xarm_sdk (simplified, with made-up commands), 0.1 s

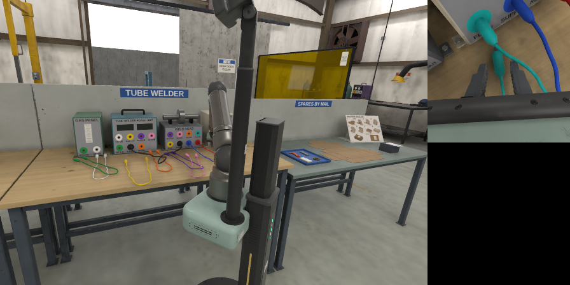R 412 -571 38, 26 -59 -77, -91 -40 0, 36. Base. Camera -348 832 530, 46 -84 -28, -87 -49 5
arm.set_servo_cartesian([412.5, -571.0, 37.6, -180.0, -39.8, -66.1])
arm.set_gripper_position(277)
base.move(0.0, 0.0, 0.0)

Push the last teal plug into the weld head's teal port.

arm.set_servo_cartesian([413.7, -574.9, 33.6, -180.0, -39.8, -66.1])
arm.set_gripper_position(278)
base.move(0.1, -0.1, 0.0)
